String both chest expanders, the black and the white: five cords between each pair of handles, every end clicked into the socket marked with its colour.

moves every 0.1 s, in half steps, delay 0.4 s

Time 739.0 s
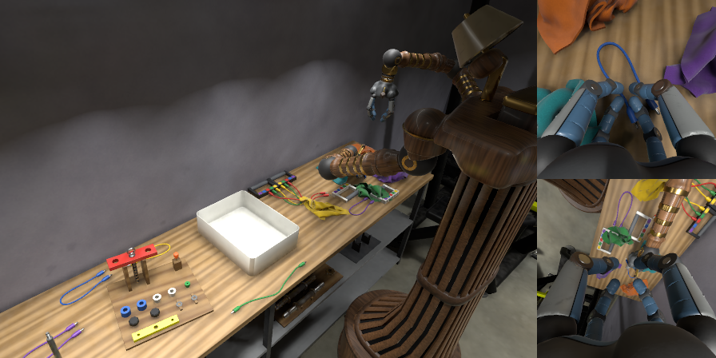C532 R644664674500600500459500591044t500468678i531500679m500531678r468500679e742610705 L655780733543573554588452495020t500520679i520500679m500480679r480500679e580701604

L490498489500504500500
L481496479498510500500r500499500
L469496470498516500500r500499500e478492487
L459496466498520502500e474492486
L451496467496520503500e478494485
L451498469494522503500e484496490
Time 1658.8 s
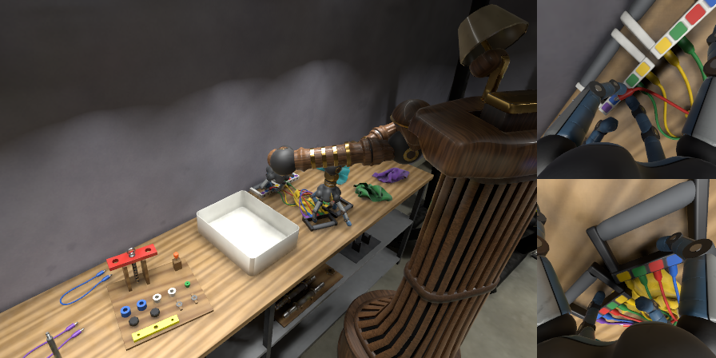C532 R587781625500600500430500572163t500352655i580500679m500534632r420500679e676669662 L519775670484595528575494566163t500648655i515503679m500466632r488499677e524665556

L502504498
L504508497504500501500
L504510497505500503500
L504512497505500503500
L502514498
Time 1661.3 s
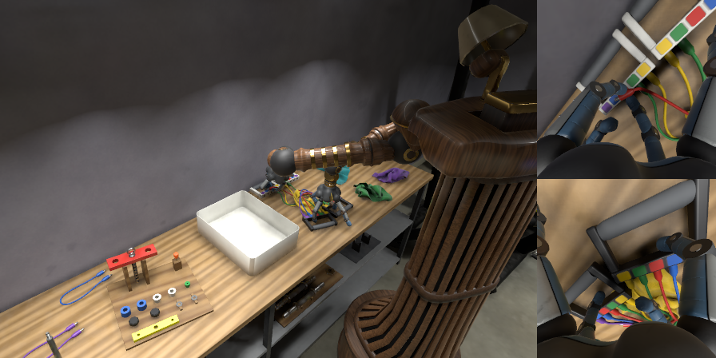C532 R587781625500600500430500572163t500352655i580500679m500534632r420500679e676669663 L519775670482593531575492565163t500648655i515503679m500466632r487499677e524666553

hold
hold
Lr516502490
hold
hold
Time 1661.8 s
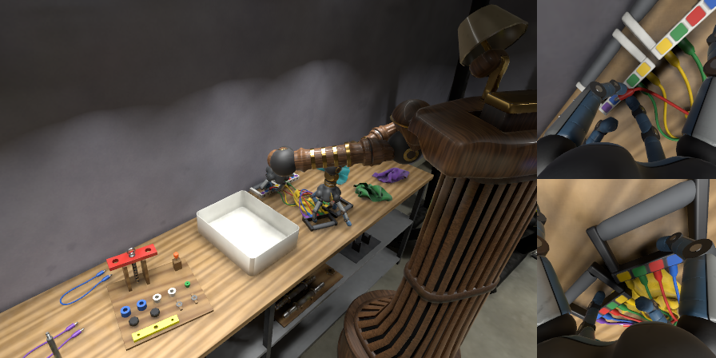C532 R587781625500600500430500572163t500352655i580500679m500535632r420500679e676669663 L519775670482593531575492565163t500648655i515503679m500466632r488498677e524666553

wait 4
L504496497498508502500
L505496495496518503500
L507496493494528501500e496476511
L509496491494534501500e496474511
L509496491494538501500e497478507
L508498489494538501500e498480510
L509496491494536499500
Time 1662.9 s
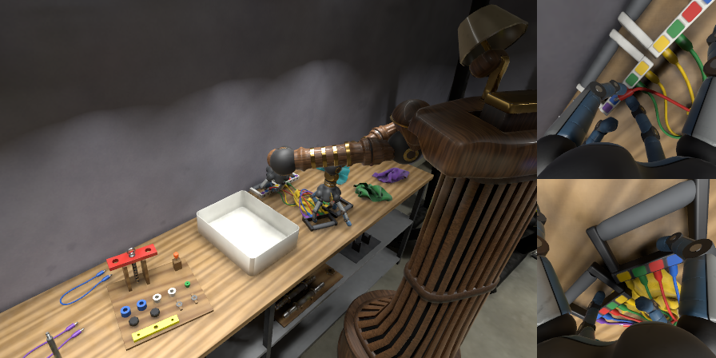C532 R587781625500600500430500572163t500352655i580500679m500534632r420500679e676669663 L519775669483594531580494560163t500648655i515502679m500466632r488498677e524664553

L509494493492536499500
L511496490492536501500
L509498491494536501500
L506496489494536501500e500494514
L509496491492538501500e500492516
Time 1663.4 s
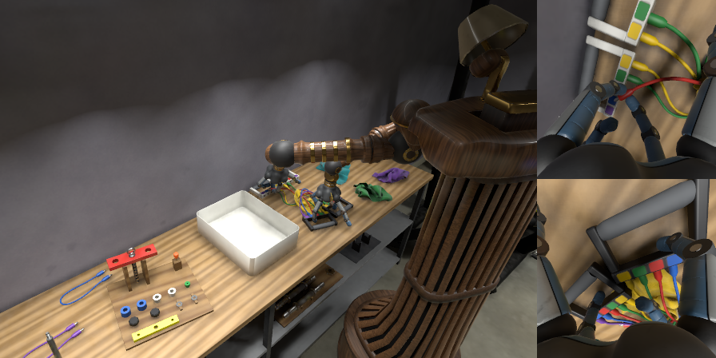C532 R587781625500600500430500572163t500352655i580500679m500534632r420500679e676669663 L521775667493595530596498529163t500648655i515502679m500466632r488498677e523657554

L511496490492538501500e501498520
L511496492492536501500
L509496491492536501500
L509498491494536501500
L509498491494536501500
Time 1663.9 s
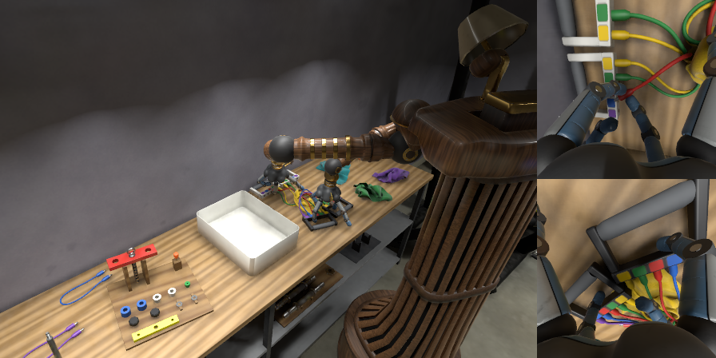C532 R587781625500600500430500572163t500352655i580500679m500535632r420500679e676669663 L523774664502597524600500493163t500648655i515502679m500466632r488498677e522654557

L509498491492536501500e503504522
L509506493492532501500e504506526
L507516495496524501500e504514524
L506522497498512500500
L502520498
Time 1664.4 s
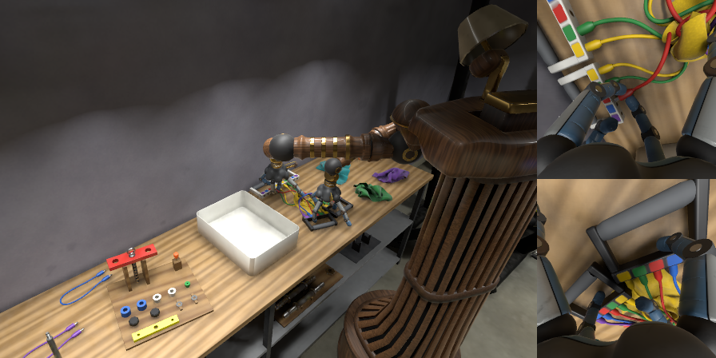C532 R587781625500600500430500572163t500352655i580500679m500534632r420500679e676669663 L525774662508598516591499459163t500648655i515502679m500466632r488498677e522654559

L502510498
hold
hold
hold
hold
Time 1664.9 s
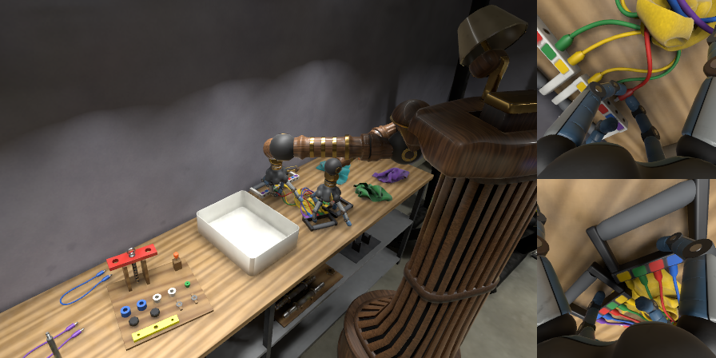C532 R587781625500600500430500572163t500352655i580500679m500534632r420500679e676669663 L527779661511599510582497443163t500648655i515502679m500466632r488498677e523656563

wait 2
L498500500503504495500
L494502501509506491500
L488502504514504488500
L486502504516504485500
L489502506511504490500
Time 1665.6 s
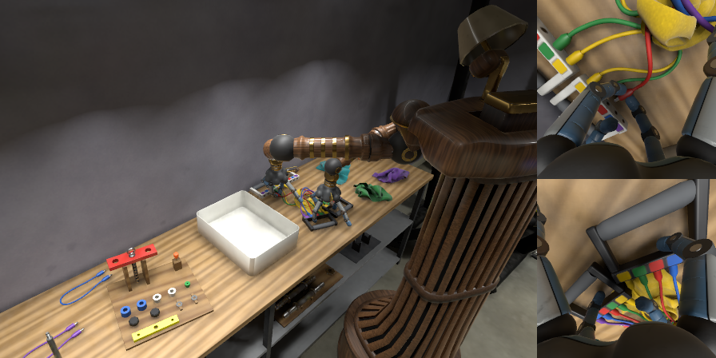C532 R587781625500600500430500572163t500352655i580500679m500534632r420500679e676669663 L527779661510599511582497443163t500648655i515502679m500466632r488498677e523656563

L495502507
hold
hold
L502496498
hold
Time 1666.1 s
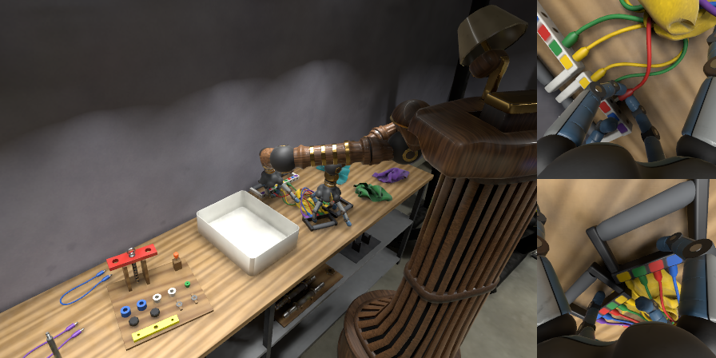C532 R587781625500600500430500572163t500352655i580500679m500534632r420500679e676669663 L523780663521596520579495439163t500648655i515502679m500466632r488498677e524665557

hold
hold
hold
L502498500500502500500
L502498500500504500500
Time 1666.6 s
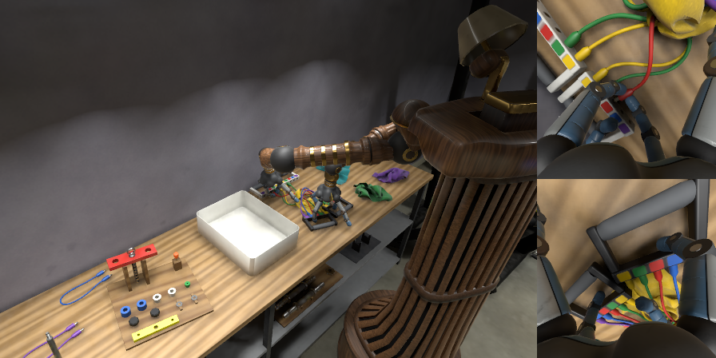C532 R587781625500600500430500572163t500352655i580500679m500534632r420500679e676669663 L523781663521596520579495439163t500648655i515502679m500466632r488498677e524665557

hold
L502498498
hold
hold
hold
L502496502
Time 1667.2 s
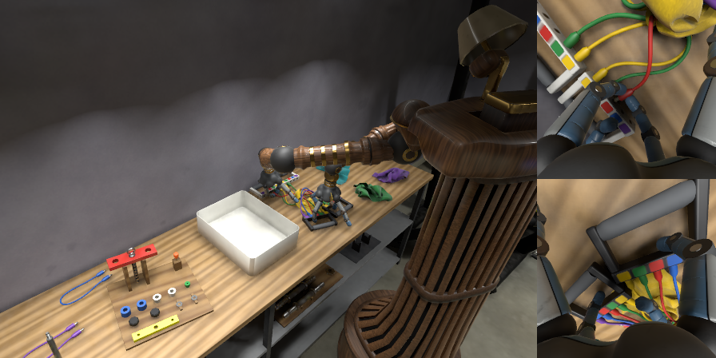C532 R587781625500600500430500572163t500352655i580500679m500534632r420500679e676669663 L523781663522596520578495438163t500648655i515502679m500466632r488498677e524665557

L500496502
L500498502
L500498502
L498496502
hold
L500498500
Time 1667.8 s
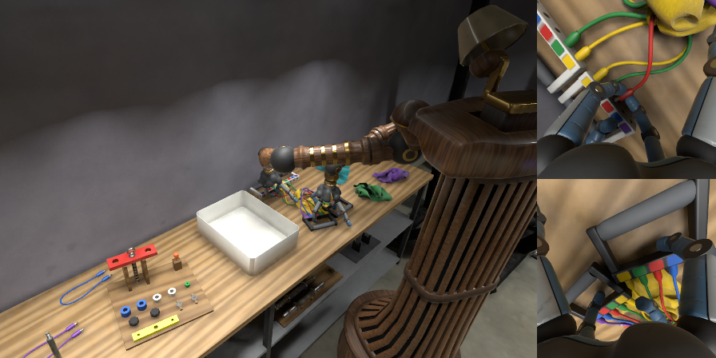C532 R587781625500600500430500572163t500352655i580500679m500534632r420500679e676669663 L522781664522596520578495438163t500648655i515502679m500466632r488498677e524666558

L500500500
hold
hold
hold
hold
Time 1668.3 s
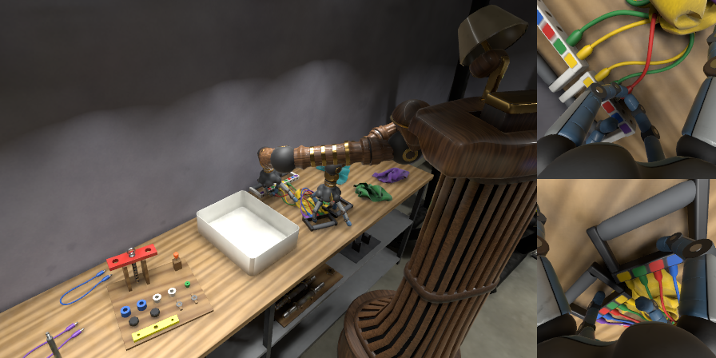C532 R587781625500600500430500572163t500352655i580500679m500534632r420500679e676669663 L522780664522596520578495438163t500648655i511501677m500466632r492500674e524666558

hold
hold
L496500503500502500500
L491500505500504500500
L493500505500504502500
L495500505
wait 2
L502502500500500500500
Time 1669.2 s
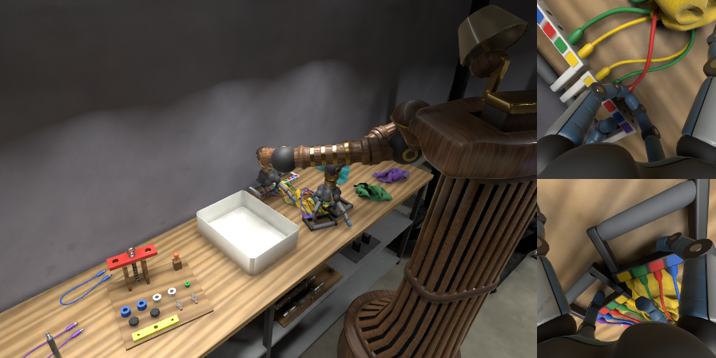C532 R587781625500600500430500572163t500352655i580500679m500534632r420500679e676669663 L521780665523595519577495436163t500648655i511503676m500466632r493502674e525666559

hold
hold
hold
hold
hold
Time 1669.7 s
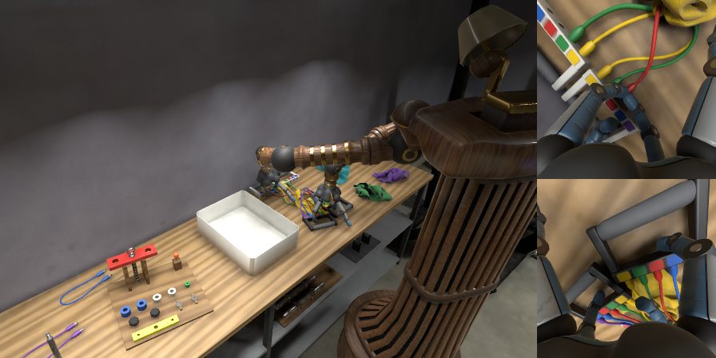C532 R587782625500600500430500572163t500352655i580500679m500534632r420500679e676669663 L520780666522596519576495436163t500648655i510502676m500466632r496501671e525667560

hold
hold
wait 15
Li510499503r491500506
Lr486500507
hold
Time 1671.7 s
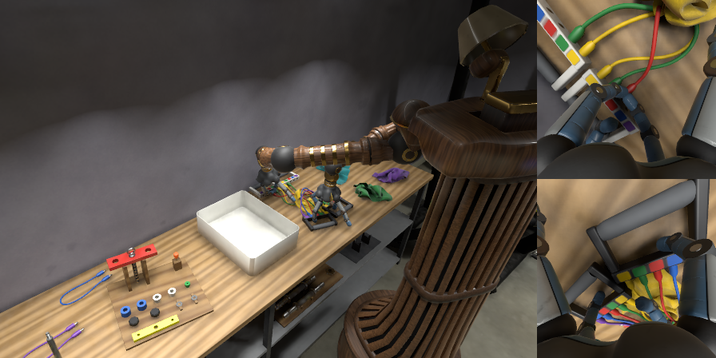C532 R587781625500600500430500572163t500352655i580500679m500534632r420500679e676669663 L520780666522596519576495436163t500648655i510501676m500466632r496500671e525667560

L504502497r484499508
Lr483499508
Lr491500503
Li503500501r495500502
Li504500501r495500501
Li504500502r495500502
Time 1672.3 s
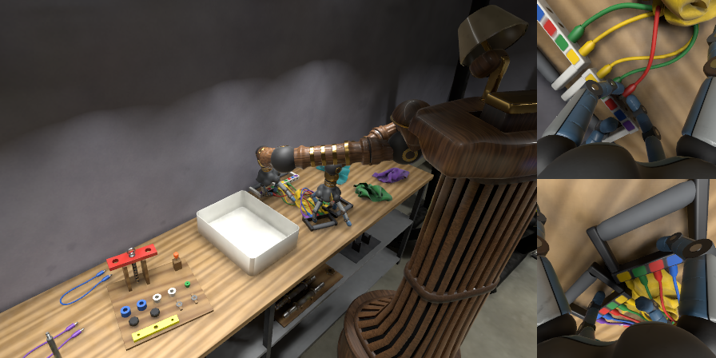C532 R587782625500600500430500572163t500352655i580500679m500535632r420500679e676669663 L520781666522596519576495436163t500648655i519500678m500466632r482500678e525667560

Li504500502
Li503500502r496500502
Li501499501r497500502
Li499499500r498501502
L502498500i497499498
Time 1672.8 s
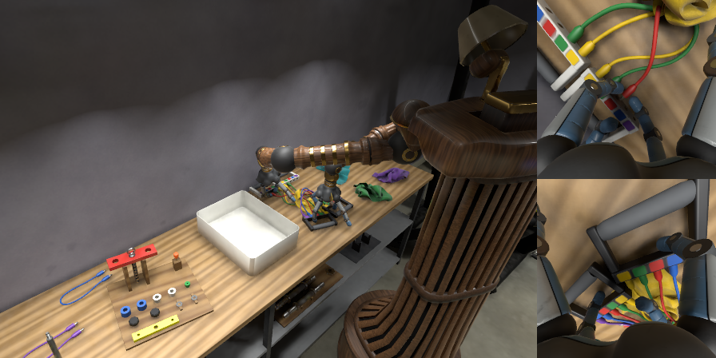C532 R587781625500600500430500572163t500352655i580500679m500534632r420500679e676669663 L520781666522596519576495436163t500648655i521500679m500466632r480500679e525667560

L502488500i496500498r499501502e499492510
L504476499i498501499
L504464497495502507500i500501500r501500500
L503460495490506514500r502499498
L503464495485510520500
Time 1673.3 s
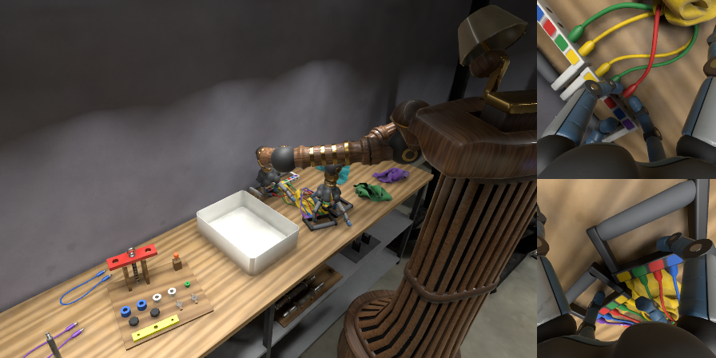C532 R587781625500600500430500572163t500352655i580500679m500535632r420500679e676669663 L520780666522596519576495436163t500648655i520499679m500466632r480500680e525667560

L503474495479510525500
L503480495479508523500
L503484495485508518500e507464549
L501490496492506511500
hold
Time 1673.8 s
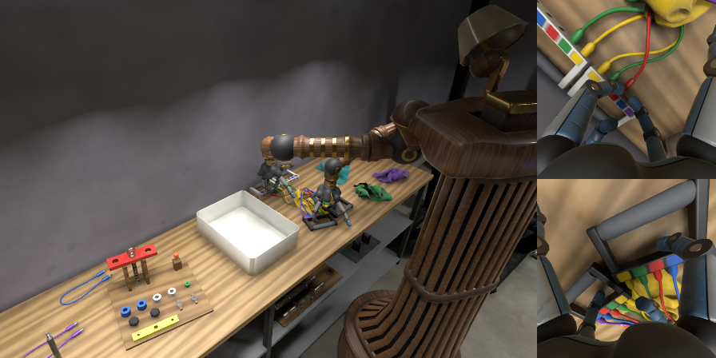C532 R587781625500600500430500572163t500352655i580500679m500534632r420500679e676669663 L520772665511599510573498432163t500648655i519500679m500466632r480500679e523656564

hold
hold
hold
hold
hold
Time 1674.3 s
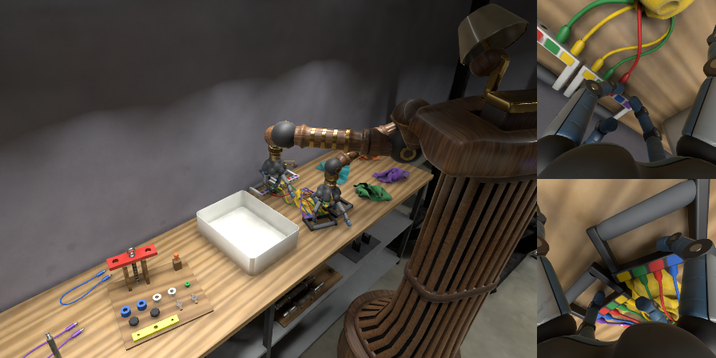C532 R587782625500600500430500572163t500352655i580500679m500534632r420500679e675669662 L519770664500600500570500429163t500648655i519500679m500466632r480500679e524647573

hold
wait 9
R496498501
R490498503
R485498506
R483498509
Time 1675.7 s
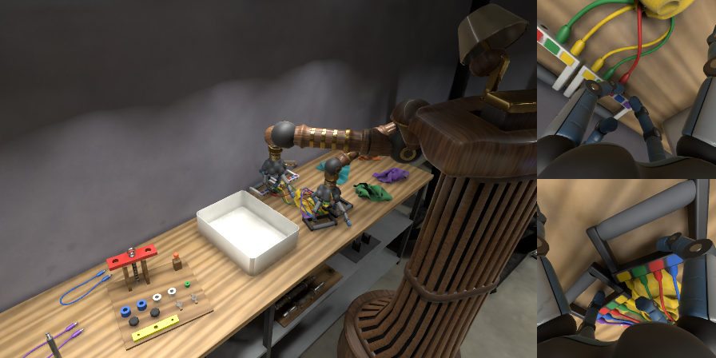C532 R587781625500600500430500572163t500352655i580500679m500534632r420500679e675669662 L519770664500600500570500429163t500648655i519500679m500466632r480500679e524647573

R485498508i500501500r501501501
R486498504i500502500r501503501
R492498501i500503500r501504501
Ri501503500r502505500e493498495
hold
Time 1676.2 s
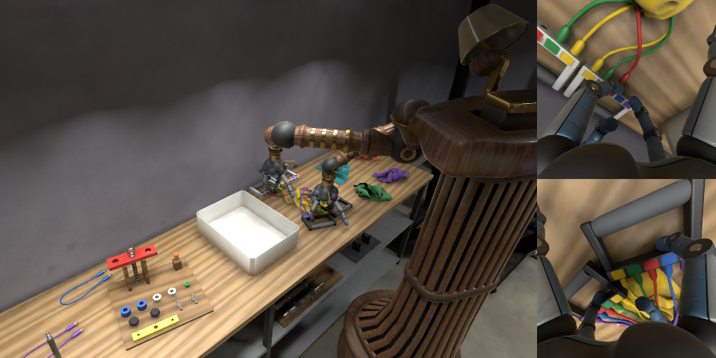C532 R583781626500600500430500572163t500352655i580499679m500535632r420499679e673670660 L519770664500600500570500429163t500648655i519500679m500466632r480500679e524647573

Ri501501500r502503499
Ri500499499r502500499
Ri500497499r501498499
Ri499496499r500496499
Ri500499500r498495500
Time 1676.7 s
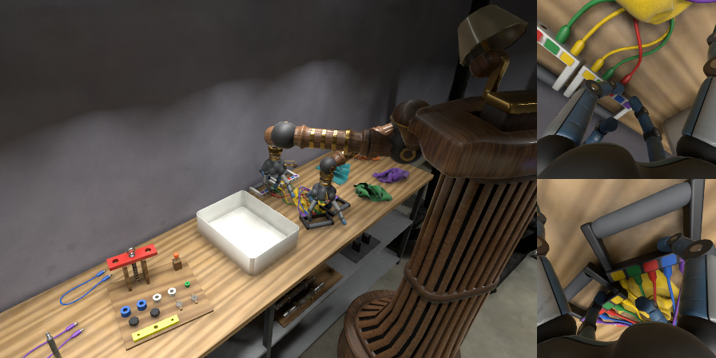C532 R582781627500600500430500572163t500352655i580502679m500534632r420502679e672669659 L519770664500600500570500428163t500648655i519500679m500466632r480500679e524647573

Rr498499501
hold
Ri500501501r500502500
hold
Rr500501500
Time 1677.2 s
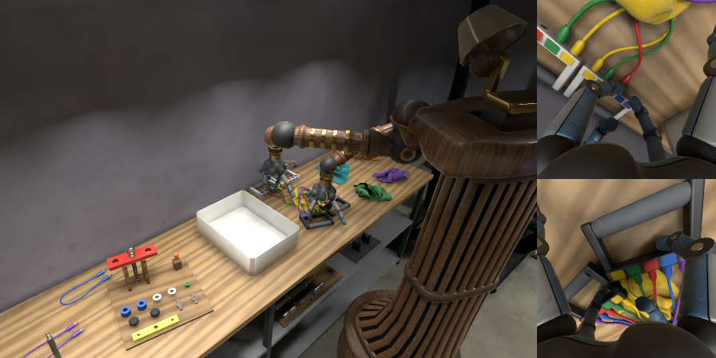C532 R581781627500600500430500572163t500352655i580498678m500534632r422498678e672669659 L519770664500600500570500429163t500648655i519500679m500466632r480500679e524647573

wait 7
L506508499500496500500
L512520496500494500500
L516530496500494500500
L516536496500492500500
L514536496500494502500e506526513
L508530497500496502500e506520513
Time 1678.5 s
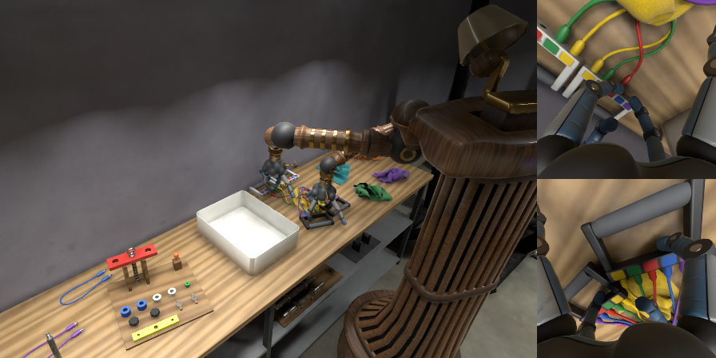C532 R582781627500600500430500572163t500352655i580500679m500534632r420500679e672669659 L520772664500600500571500430163t500648655i519500679m500466632r480500679e524648573

L504518497e504518514
L504512497
Li501499501
Li504499502
Li505498502r498501501
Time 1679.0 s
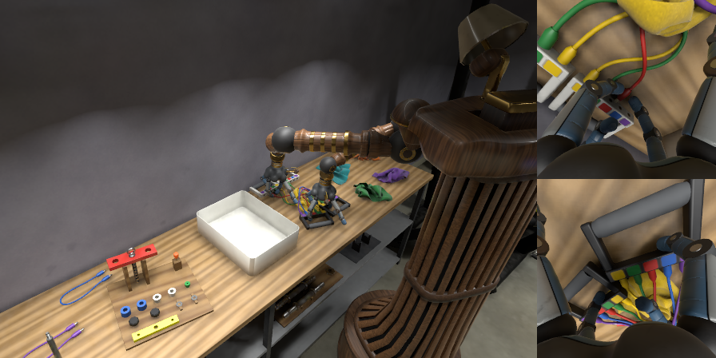C532 R582781627500600500430500572163t500352655i580500679m500535632r420500679e672669659 L522781663500600500575500434163t500648655i519500679m500466632r480500679e525653575

Li506497503
Li508497503r497501501
Li509497504r497501502
Li510497504r496501502
Li510497504
hold
Lr498500501
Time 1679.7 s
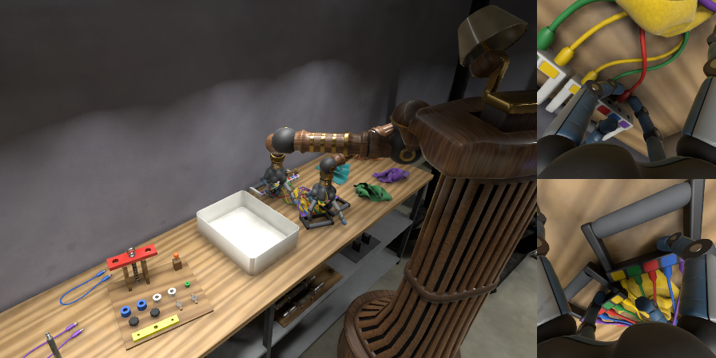C532 R582781627500600500430500572163t500352655i580500679m500534632r420500679e672669659 L522782663500600500575500434163t500648655i519500679m500466632r480500679e525654575

L502502500i507499503
L502498500500506500500r499499500
L500496500500510500500i505500502r500498500
L500498500500508500500i503500501
L502502500500504500500i500501500r501500500
Li497501499
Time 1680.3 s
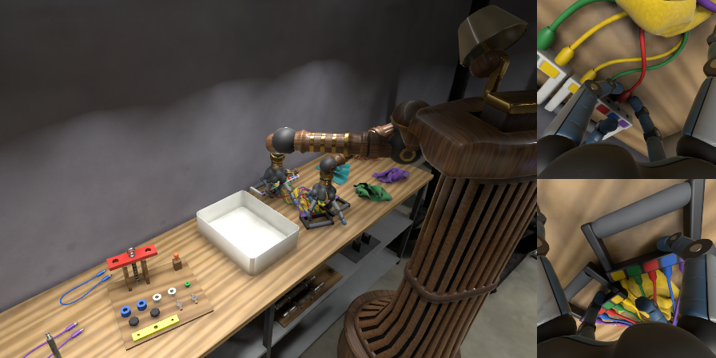C532 R582781627500600500430500572163t500352655i580500679m500535632r420500679e672669659 L522782663500600500575500434163t500648655i521500679m500466632r479501679e525654575

Li496501499
Li494501498r501501499
Li495500498r501502499
Li499500500
Li502499501r500502500
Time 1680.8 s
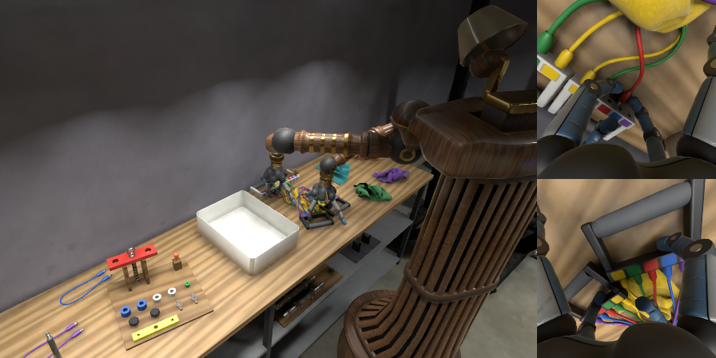C532 R582781627500600500430500572163t500352655i580500679m500534632r420500679e672669659 L522782663500600500571500429163t500648655i522500679m500466632r480499679e525655575

Li503499501
Li505499501r498501502
Li507499502r497499502
Li508499502r496498503
Li492500499r508498499
Li487500495r513498495
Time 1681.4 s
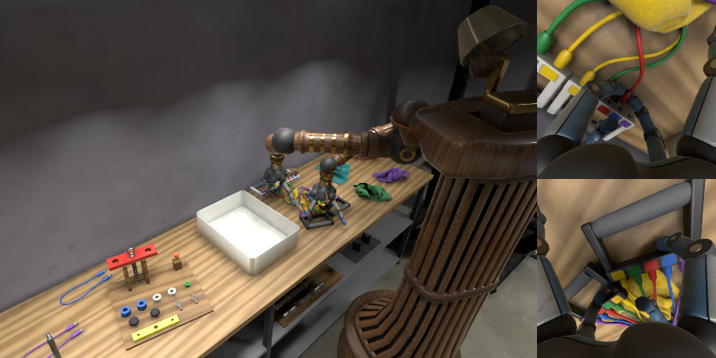C532 R582781627500600500430500572163t500352655i580500679m500534632r420500679e672669659 L522782663500600500571500429163t500648655i517500678m500466632r481501678e525655575

hold
Li492500496
Li493500497r507499496
hold
hold
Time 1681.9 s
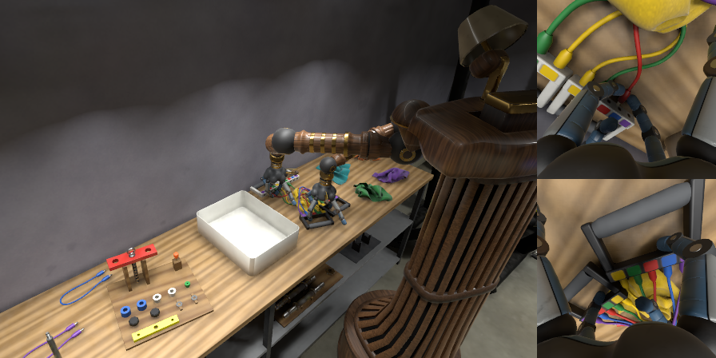C532 R582781627500600500430500572163t500352655i580500679m500534632r420500679e672669659 L522782663500600500571500429163t500648655i516499678m500466632r486500678e525655575

hold
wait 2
L502490500
L502482500
L502478498
L502480498
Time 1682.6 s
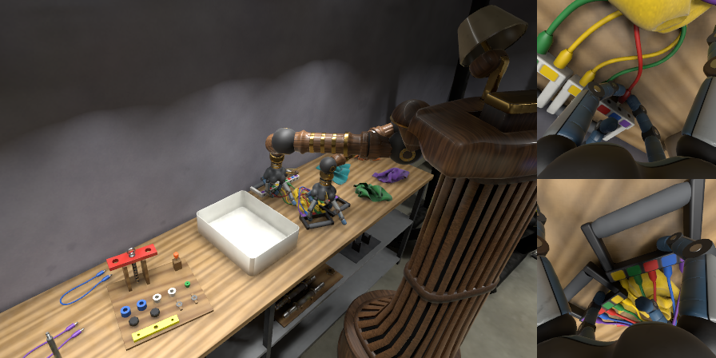C532 R582781627500600500430500572163t500352655i580500679m500534632r420500679e672669659 L522782663500600500571500429163t500648655i516500678m500466632r486500678e525655575

L502486500
hold
hold
L502498498
hold
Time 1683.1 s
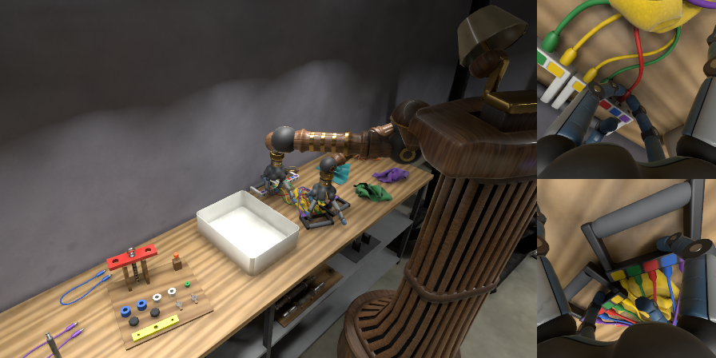C532 R582781627500600500430500572163t500352655i580500679m500534632r420500679e672669659 L522778663500600500571500429163t500648655i516500678m500466632r486499678e525653574

hold
hold
L504488497
L504478497
L502478500502490500500e500488498
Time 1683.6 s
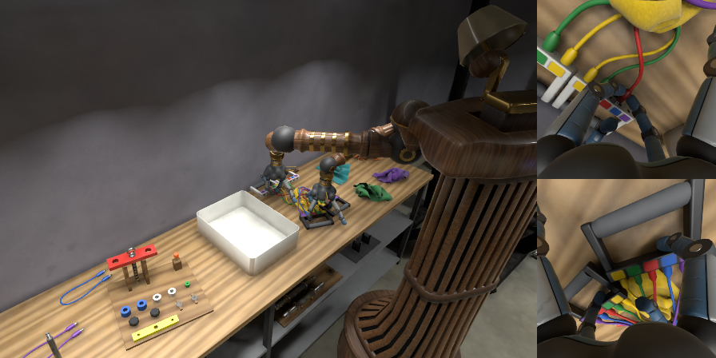C532 R582781627500600500430500572163t500352655i580500679m500534632r420500679e672669659 L522778663500600500571500429163t500648655i516500678m500466632r486499678e525652574

L501482504506478499500
L499488506508470499500
L499494506508468497500
L499496508508468497500
L499496508510468499500e499508494
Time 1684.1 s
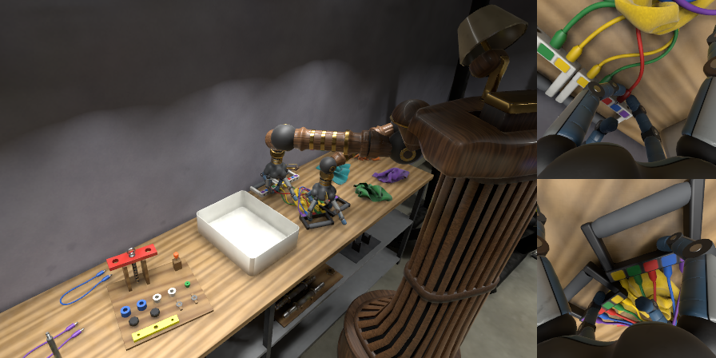C532 R582781627500600500430500572163t500352655i580500679m500534632r420500679e672669659 L522774663500600501575501433163t500648655i516500678m500466632r486499678e524650573

L499496506510468499500e499506492
L499496506510466499500
L499496508508466499500
L499496508508468499500
L499496508510468499500e499508496
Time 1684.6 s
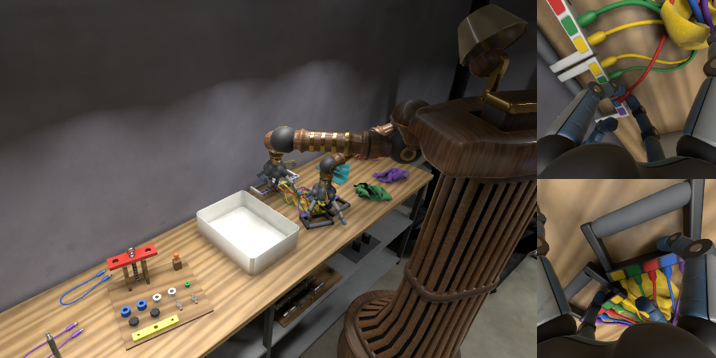C532 R581781627500600500430500572163t500352655i580500679m500534632r420500679e672669659 L521774666501600509592503460163t500648655i516500678m500466632r486498678e524650569

L499496508510468499500e500506498
L499496506508468499500e500510498
L499496506510468499500
L499496508510468499500
L499498506508470499500e502512500
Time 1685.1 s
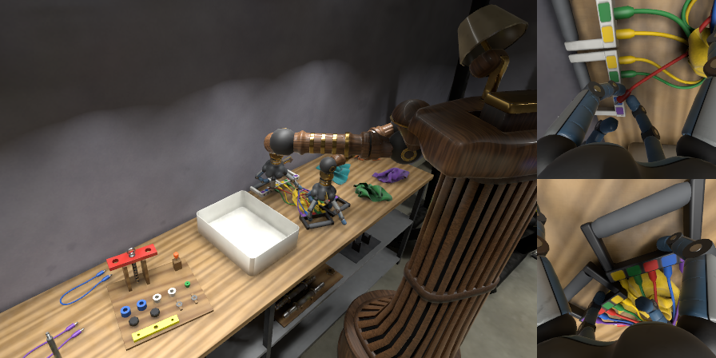C532 R582782627500600500430500572163t500352655i580500679m500534632r420500679e672669659 L520773669498599517600503492163t500648655i516500678m500466632r486498678e523651566

L501504504506480499500
L500508502504490499500
L504508499
hold
hold
